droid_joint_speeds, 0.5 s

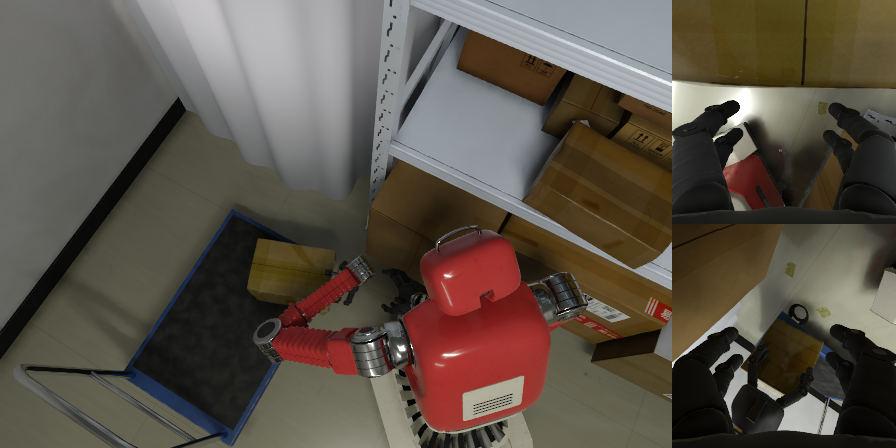R joints 25 11 -69 125 -24 -77 -106, 369 101 346, 54 38 -75, -84 25 -48, 103, tips 18 -59 147, 18 60 147, -18 60 147, -18 -60 147. L joints 58 49 -65 128 -147 102 42, 432 245 311, 8 22 -97, 90 -44 -2, 100, tips 18 58 147, 18 -58 147, -18 -59 147, -18 58 147. Torso joints 20. Camera 66 315 2025, 32 -6 -94, -27 -96 -3

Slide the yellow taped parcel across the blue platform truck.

[0.00, 0.00, 0.00, 0.00, 0.00, 0.00, 0.00, 0.18, 0.000, 0.000, 0.000, 0.000, 0.000, 0.000, 0.000, 0.000, 0.000, 0.000, 0.000, 0.000, 0.00, 0.15, 0.02, -0.05, 0.02, -0.17, -0.17, 0.21, 0.000, 0.000, 0.000, 0.000, 0.000, 0.000, 0.000, 0.000, 0.000, 0.000, 0.000, 0.000, 0.000]
